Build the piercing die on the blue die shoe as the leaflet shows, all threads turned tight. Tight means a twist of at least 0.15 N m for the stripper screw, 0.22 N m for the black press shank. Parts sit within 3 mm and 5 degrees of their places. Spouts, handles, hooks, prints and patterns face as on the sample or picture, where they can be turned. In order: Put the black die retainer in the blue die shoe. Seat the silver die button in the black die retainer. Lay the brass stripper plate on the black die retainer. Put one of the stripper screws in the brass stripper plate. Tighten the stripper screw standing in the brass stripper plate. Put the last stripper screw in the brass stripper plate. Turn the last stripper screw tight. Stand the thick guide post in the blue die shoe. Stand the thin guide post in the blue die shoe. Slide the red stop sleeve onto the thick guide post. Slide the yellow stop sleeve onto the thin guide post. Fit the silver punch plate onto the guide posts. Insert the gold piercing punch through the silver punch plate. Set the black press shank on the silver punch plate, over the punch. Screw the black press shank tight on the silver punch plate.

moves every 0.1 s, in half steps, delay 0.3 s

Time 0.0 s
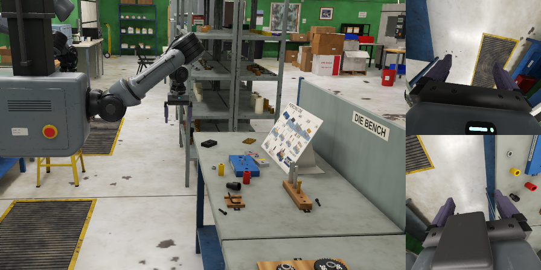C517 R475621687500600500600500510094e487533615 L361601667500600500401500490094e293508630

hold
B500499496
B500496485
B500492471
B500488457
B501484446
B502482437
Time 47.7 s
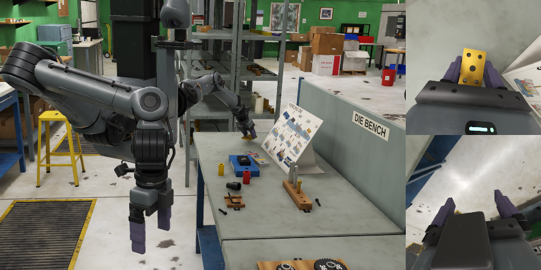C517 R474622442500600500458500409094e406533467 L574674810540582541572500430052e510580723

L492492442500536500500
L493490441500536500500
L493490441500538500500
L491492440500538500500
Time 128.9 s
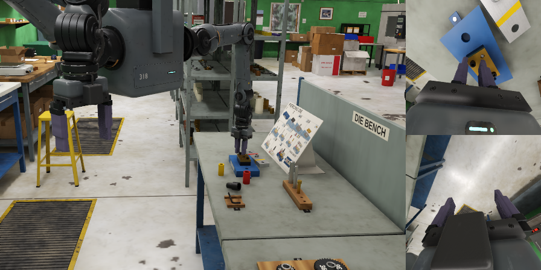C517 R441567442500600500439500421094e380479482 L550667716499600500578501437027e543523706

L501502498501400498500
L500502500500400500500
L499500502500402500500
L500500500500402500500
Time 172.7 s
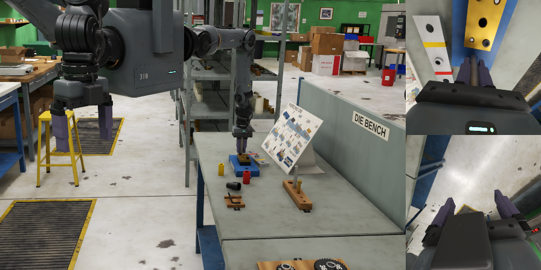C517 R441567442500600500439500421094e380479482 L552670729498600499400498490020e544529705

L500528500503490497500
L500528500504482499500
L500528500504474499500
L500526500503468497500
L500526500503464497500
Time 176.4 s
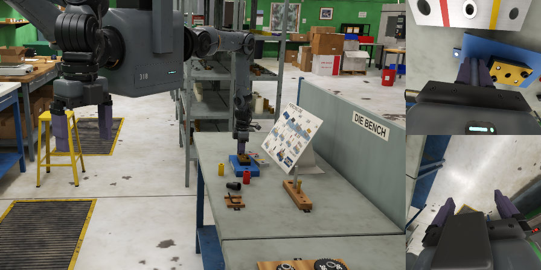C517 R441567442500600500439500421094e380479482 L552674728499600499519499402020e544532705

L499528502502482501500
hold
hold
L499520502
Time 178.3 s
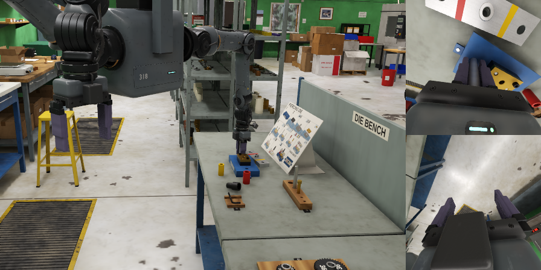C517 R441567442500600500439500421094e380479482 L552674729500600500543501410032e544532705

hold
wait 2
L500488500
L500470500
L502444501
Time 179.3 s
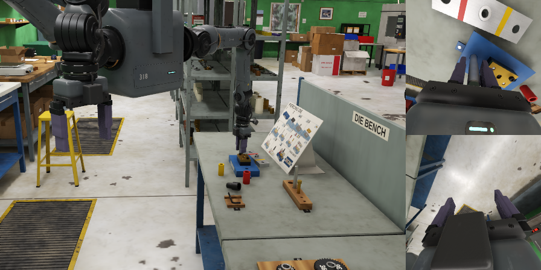C517 R441567442500600500439500421094e380479482 L552667728500600501543501410035e544525704

L522462455497468501500
L527482444499464502500
L533494441500464500500
L533498439500462500500
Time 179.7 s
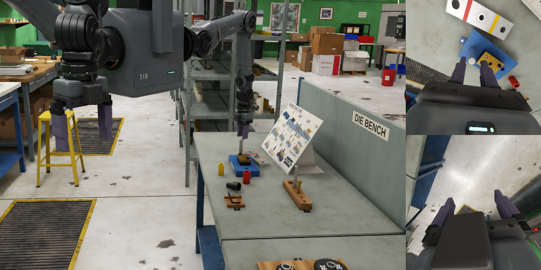C517 R441567442500600500439500421094e380479482 L553649726500600501551500414035e543507702

L534498438500462500500
L533498439500464500500
L533498439500464500500
L533498439500464500500
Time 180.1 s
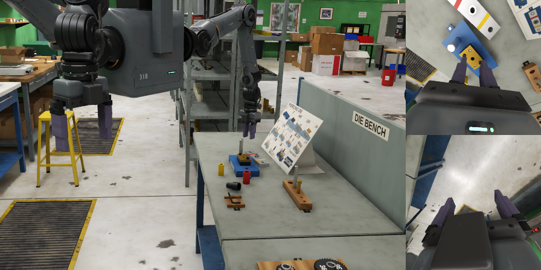C517 R441567442500600500439500421094e380479482 L561646712500600500576500434032e542503701

L531498439500464500500
L531500439500464500500
L533500439500464500500
L533498439498462499500
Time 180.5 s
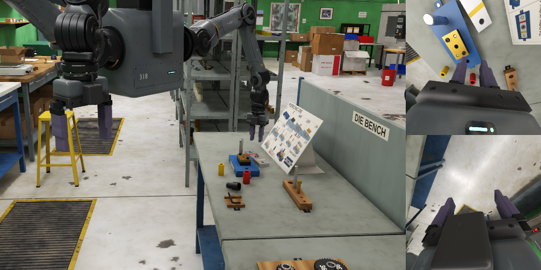C517 R441567442500600500439500421094e380479482 L568646698500600500591500458032e542505702

L533498439498462499500
L531498439500464500500
L531498439500464500500
L533498439500464500500
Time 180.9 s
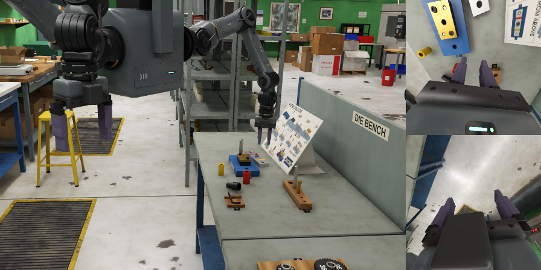C517 R441567442500600500439500421094e380479482 L575645685500600500599500485032e543511703

L533498439500464500500
L533500439500464500500
L531500439500462500500
L531498439500462500500
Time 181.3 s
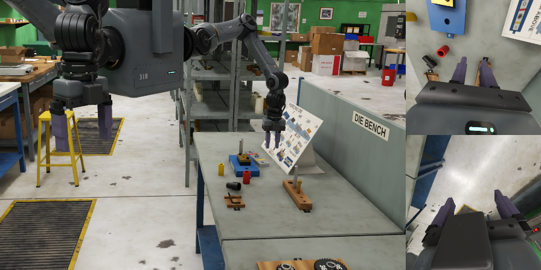C517 R441567442500600500439500421094e380479482 L582645673500600500600500509032e545517703

L533498439500464500500
L533498439500464500500
L531498439500464500500
L533498439500464500500
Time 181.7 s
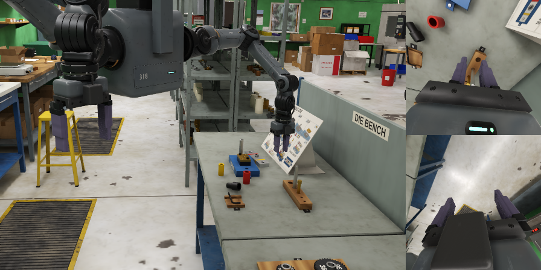C517 R441567442500600500439500421094e380479482 L590644658500600500592500540032e549532701

L533500441500464500500
L527508450500468500500
L519516462500474500500
L512516477500482500500
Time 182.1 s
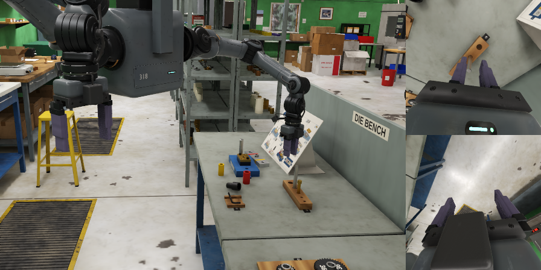C517 R441567442500600500439500421094e380479482 L597644645500600500577500564032e553546694

L506514489502488501500
hold
hold
hold
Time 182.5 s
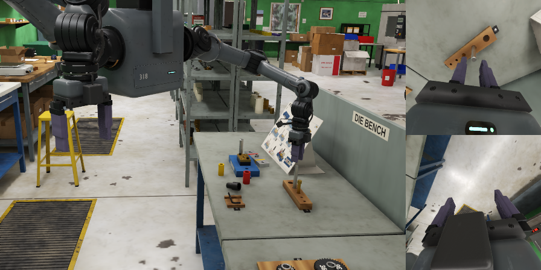C517 R441567442500600500439500421094e380479482 L601646638500600499565500576032e555553689

hold
hold
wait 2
L500512500
L500526500
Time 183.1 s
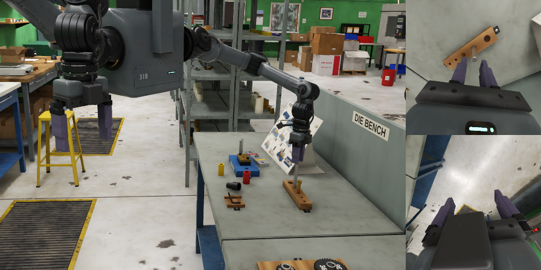C517 R441567442500600500439500421094e380479482 L601647638500600500563500577032e556554688

L500546500
L502560501498500499500
L501566503
L499568502
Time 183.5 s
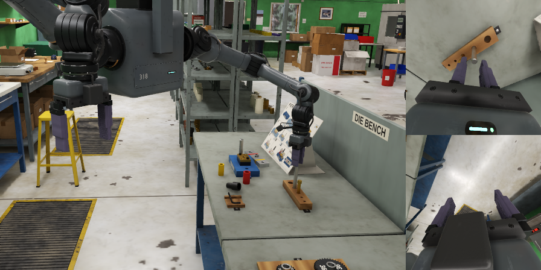C517 R441567442500600500439500421094e380479482 L601653638500600500563500577032e555557687

L500564500501500498500
L499554502
L501538503
L502524501
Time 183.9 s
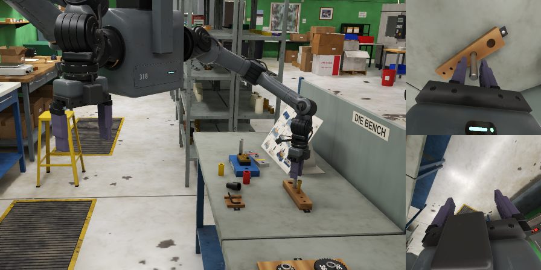C517 R441567442500600500439500421094e380479482 L601666638500600500563501577032e555562685

L500512500
hold
L498502499500500500469
hold
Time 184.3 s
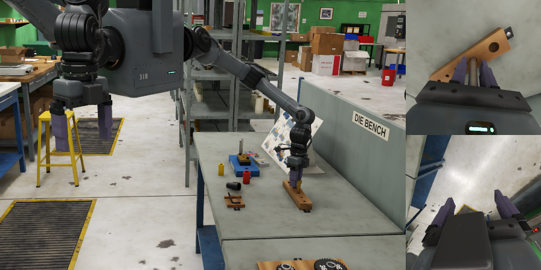C517 R441567442500600500439500421094e380479482 L601673638500600500563500577032e554567682

hold
hold
hold
hold
hold
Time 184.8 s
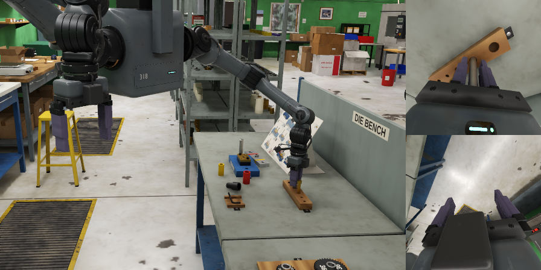C517 R441567442500600500439500421094e380479482 L601673638500600500563500577015e554567682

hold
L498492499
L497476501
L495454509500502500500
L485440520500504500500
L461454546499506502500
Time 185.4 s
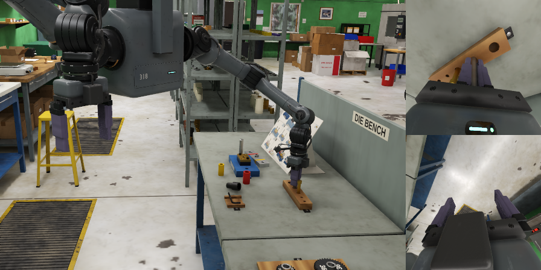C517 R441567442500600500439500421094e380479482 L601673638500600500563500577015e554567682

L442476565499510502500
L433492574500510500500
L432498576500510500500
L433498579500512500500
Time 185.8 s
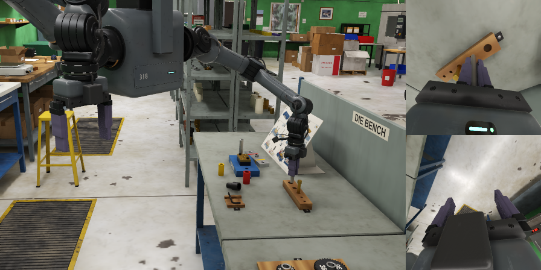C517 R441567442500600500439500421094e380479482 L597663643501600500566500576015e553557690

L433498579500512500500
L432498576500510500500
L432498576500510500500
L432498576500510500500
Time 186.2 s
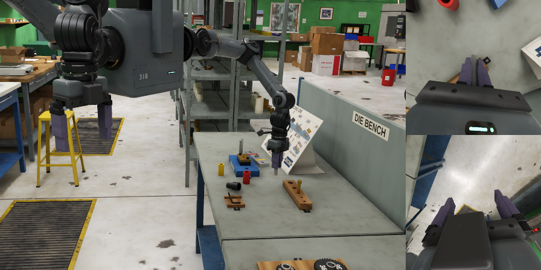C517 R441567442500600500439500421094e380479482 L580662662501600500573500569015e548535701

L435498575500510500500
L441502569500510500500e493470502
L451508557500508500500
L469514534498506499500
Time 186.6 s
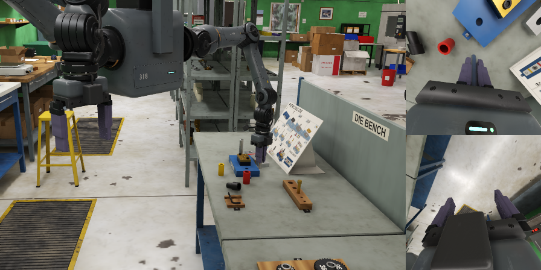C517 R441567442500600500439500421094e380479482 L565662678501600500577499563015e548521701

L485518518
L496512505
L497504501
hold
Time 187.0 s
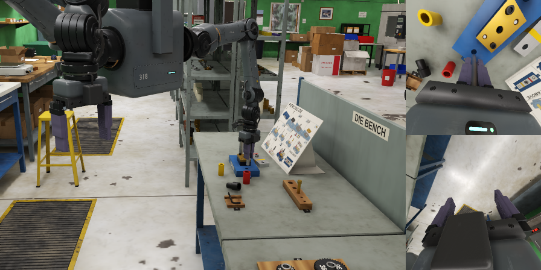C517 R441567442500600500439500421094e380479482 L556663688501600499581500559015e547520702

hold
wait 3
L503506499502500501500
L504512499
L502514501
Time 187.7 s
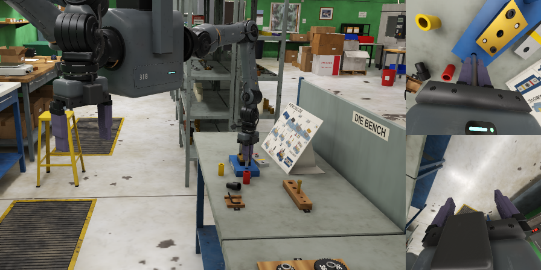C517 R441567442500600500439500421094e380479482 L556665689501600499581500559015e547521702

L501512503
L500514500
L500516500
L500520500
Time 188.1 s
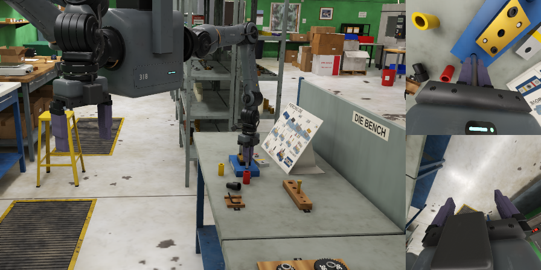C517 R441567442500600500439500421094e380479482 L556667689501600500581500559015e547524702

L500528500500500500500
L500530500
L500530500
L500528500
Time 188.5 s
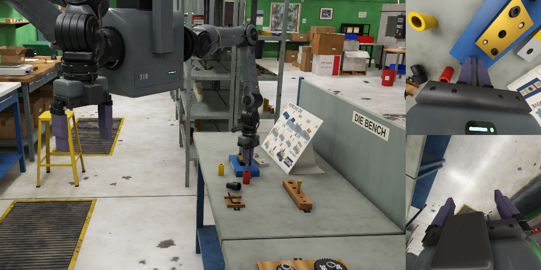C517 R441567442500600500439500421094e380479482 L556670689500600500581500559015e546526703

hold
hold
hold
L500520500501504498500
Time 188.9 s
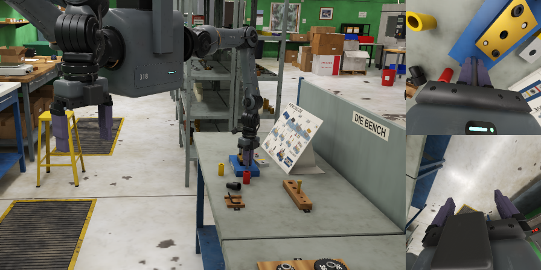C517 R441567442500600500439500421094e380479482 L556671689499600499581501559015e546528703

L500520500501510498500
L500522500501518498500
L500522500501526498500
L500522500501532498500
L500522500503534499500
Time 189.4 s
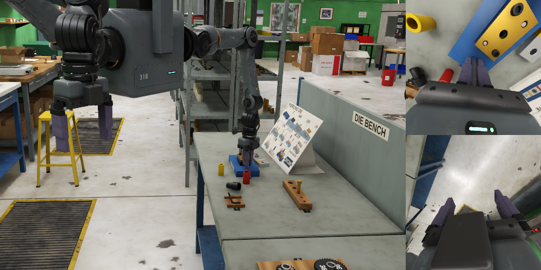C517 R441567442500600500439500421094e380479482 L556672689499600499583501556015e546528703

L500522500503536499500
L500522500501536498500
L500522500501536498500
L500524500501536498500
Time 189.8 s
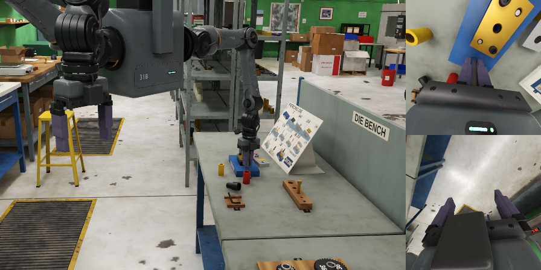C517 R441567442500600500439500421094e380479482 L556673689499600500594501534015e546529703

L500524500501536498500
L500522500501536498500
L500522500501538498500
L502522501501536498500
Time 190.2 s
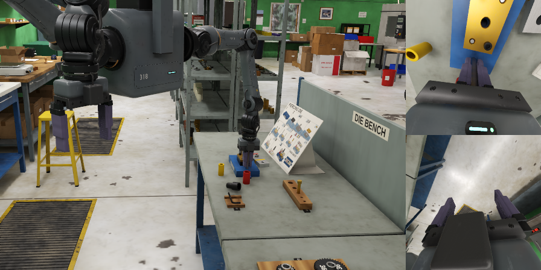C517 R441567442500600500439500421094e380479482 L556673689499600500599501511015e546530703

L502524501501534498500
L502524501501532498500
L502526501501524498500
L503526499501516498500
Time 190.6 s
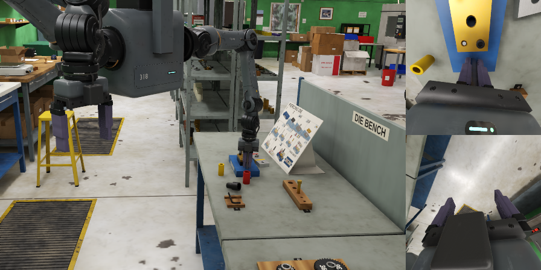C517 R441567442500600500439500421094e380479482 L556674689499600500599501485015e546531703

hold
hold
L503518499
L503510499
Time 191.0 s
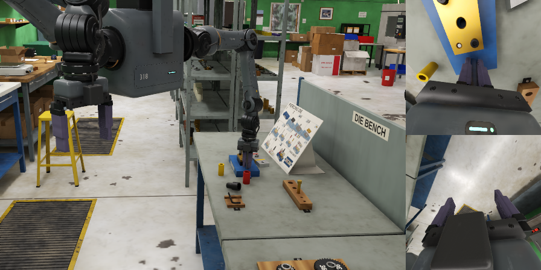C517 R441567442500600500439500421094e380479482 L556674689499600500595501469015e546531703

L503502499
L503496499
hold
L503494499
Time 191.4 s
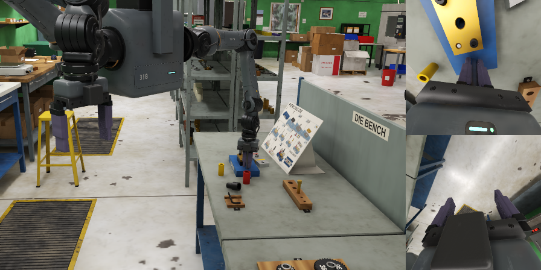C517 R441567442500600500439500421094e380479482 L556674689499600500595501468015e546530703

hold
hold
L503496499500502500515
hold
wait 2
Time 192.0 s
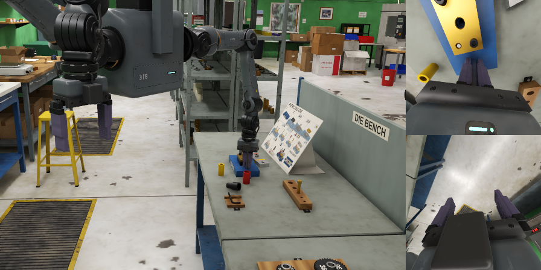C517 R441567442500600500439500421094e380479482 L556674689499600500595501468015e546530703

hold
hold
hold
hold
hold
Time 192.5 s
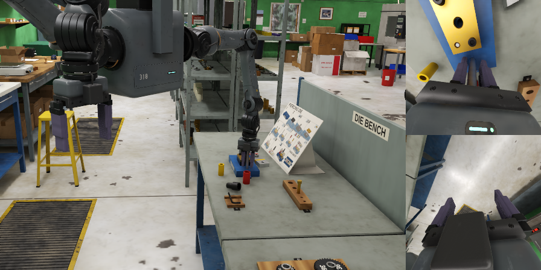C517 R441567442500600500439500421094e380479482 L556673689500600500594500467030e546530703

hold
hold
L499502502
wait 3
L498486499
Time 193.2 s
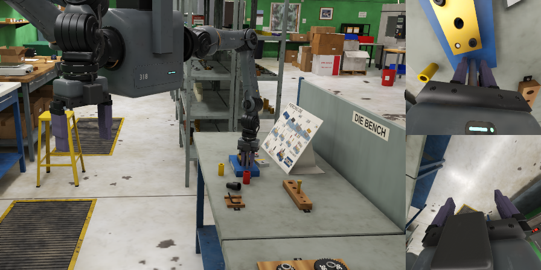C517 R441567442500600500439500421094e380479482 L556674689500600500594500467030e546530703

L498470499
L500446500
L500424500
L501408498498502499500
L498410487498506499519
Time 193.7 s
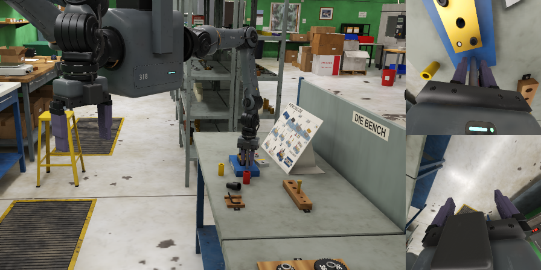C517 R441567442500600500439500421094e380479482 L556669689500600500594500467030e547523702

L493450451500516500500
L490498418500526500500
L488530403500530500500
L488544410500528500500
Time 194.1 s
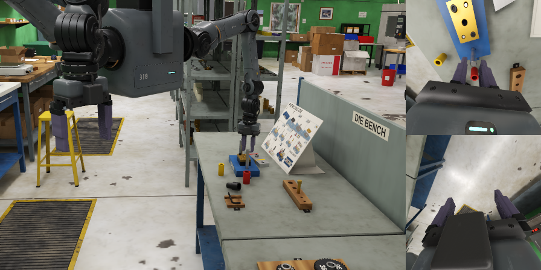C517 R441567442500600500439500421094e380479482 L556652688500600500594500465030e547508699

L491552432500524500500
L494556456500520500500
L499544478500514500500
L501528492500510500500
